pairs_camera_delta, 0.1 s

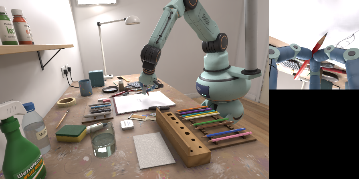R 65 11 865, -4 68 73, -98 12 -16, 2, tips 0 -13 131, 5 5 132, -5 5 133. Base. Camera 328, -7 -95 -30

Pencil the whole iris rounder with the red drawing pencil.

position x=+55 y=+4 z=-2 rotation rx=-8.6 ry=+1.4 rz=-1.8 grip=-1 thumb thumb_x=+0 thumb_y=+13 thumb_z=-9 index index_x=-17 index_y=-11 index_z=-16 middle middle_x=+17 middle_y=-11 middle_z=-17 | base forward=+0 left=+0 turn_left=+0.0
